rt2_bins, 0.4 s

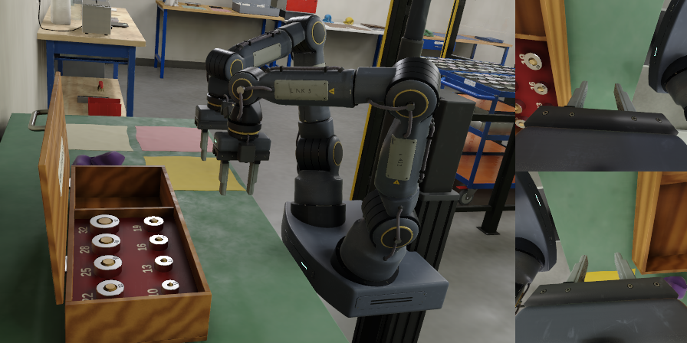R 399 -80 161, 0 0 -100, 100 -1 0, 50. L 399 119 162, 0 0 -100, -100 -1 0, 49. Base. Camera 714 1110 616, -32 -88 -37, -95 29 12

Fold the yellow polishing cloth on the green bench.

0 128 129 128 128 128 128 139 128 129 128 128 128 128 140 128 31 128
